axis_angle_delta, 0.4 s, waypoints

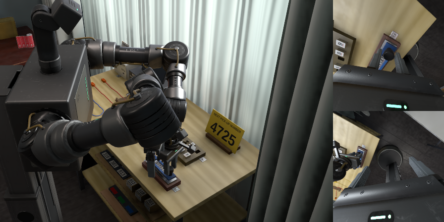R 372 -168 332, 0 0 -100, -25 -97 0, 110. L 425 45 86, -1 1 -100, -62 -78 0, 36. Base. Camera 374 -1055 1164, 3 81 -59, 100 -3 0

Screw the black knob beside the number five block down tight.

right position: 0.0 -0.1 0.0
left position: -0.1 -0.1 0.0; rotation: -0.13 -0.14 0.98 1.9; gripper: 2.4
